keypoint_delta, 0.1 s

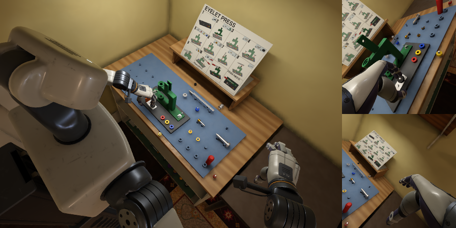R 315 561 171, 16 94 31, 44 -35 83, 96, tips 15 -12 123, 21 106 124, 4 106 125, -13 107 122, -28 104 102. L -93 874 592, 0 100 0, -98 0 -20, 40, tips 15 -19 125, 23 -75 125, 7 -74 125, -10 -41 66, -21 -39 60. Base. Camera 961, 4 86 52, 100 -5 0

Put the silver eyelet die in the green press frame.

R500500500t500500500i500500500m500500500r500500500l500500500 L497500498500500499500500499t500500500i500500500m500500500l500500500 B500500500
